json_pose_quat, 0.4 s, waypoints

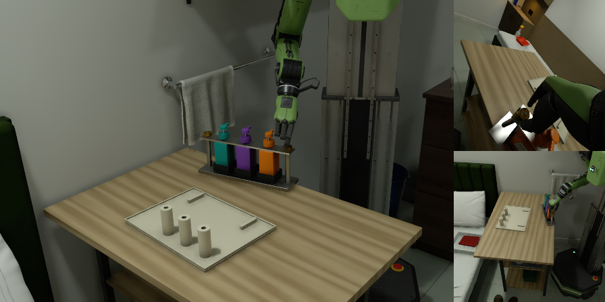R 257 -216 911, 0 -8 -100, 100 2 0, 18, tips 15 24 124, 15 70 126, 6 44 74, -10 40 66. Base. Camera 1684 -54 1505, -89 -22 -40, -22 97 -5
{"arm": {"position": [0.257, -0.216, 0.911], "rotation": [0.028, 0.700, 0.713, -0.028], "gripper": 0.018, "thumb": [0.015, 0.024, 0.124], "index": [0.015, 0.070, 0.126], "middle": [0.006, 0.044, 0.074], "ring": [-0.010, 0.040, 0.066]}, "base": [0.000, 0.000, 0.000]}

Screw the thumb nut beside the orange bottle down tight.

{"arm": {"position": [0.257, -0.216, 0.899], "rotation": [0.027, 0.700, 0.713, -0.027], "middle": [0.006, 0.043, 0.074]}}
